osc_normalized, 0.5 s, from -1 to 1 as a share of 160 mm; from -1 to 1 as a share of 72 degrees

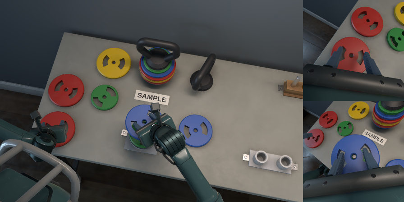R 429 -191 166, 48 48 -74, 70 -71 -1, 49. L 388 128 67, 60 20 -77, 31 -95 0, 56. Base. Camera 17 -284 1335, 38 7 -92, 19 -98 1

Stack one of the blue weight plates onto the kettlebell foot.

[0.006, 0.025, -0.156, 0.000, 0.000, 0.000, 0.29, 0.027, 0.007, -0.135, 0.000, 0.000, 0.000, -0.01, 0.000, 0.000, 0.000]
